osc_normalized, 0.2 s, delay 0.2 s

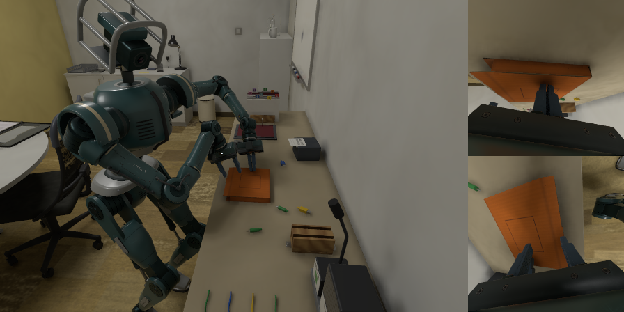R 329 167 847, 32 18 -93, -88 -32 -36, 55. L 383 268 820, 35 -56 -75, 92 33 19, 3. Base. Camera 762 -697 1435, -39 79 -47, 90 43 -2

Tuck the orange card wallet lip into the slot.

[0.002, -0.001, -0.054, 0.000, -0.002, -0.007, -0.01, 0.028, -0.006, 0.031, -0.002, 0.015, 0.007, 0.88, 0.000, 0.000, 0.000]
